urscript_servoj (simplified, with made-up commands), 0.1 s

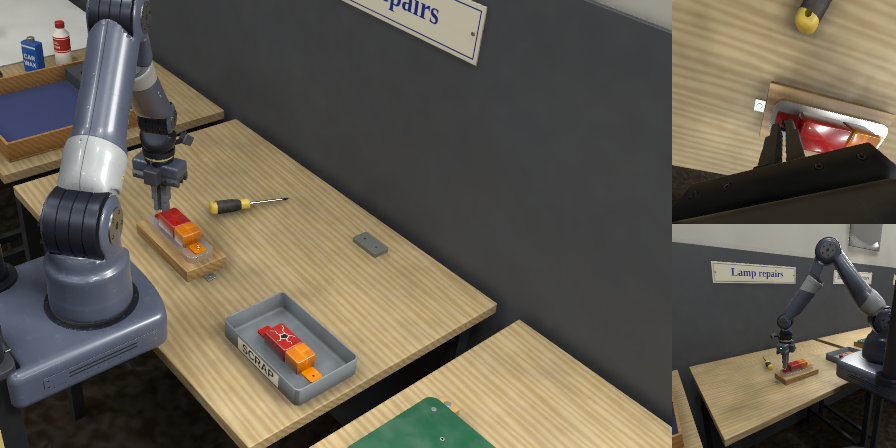R joints -43 47 97 0 36 -168, 367 290 80, 0 0 -100, 52 -86 0, 8. Torso joints 589. Base. Camera -383 -1091 1136, 56 60 -57, 76 -64 8
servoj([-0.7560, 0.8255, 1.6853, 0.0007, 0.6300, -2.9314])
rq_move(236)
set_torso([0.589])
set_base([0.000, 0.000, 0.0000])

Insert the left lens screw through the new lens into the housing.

servoj([-0.7548, 0.8394, 1.6843, 0.0017, 0.6159, -2.9321])
rq_move(255)
set_base([0.000, 0.000, -0.0001])
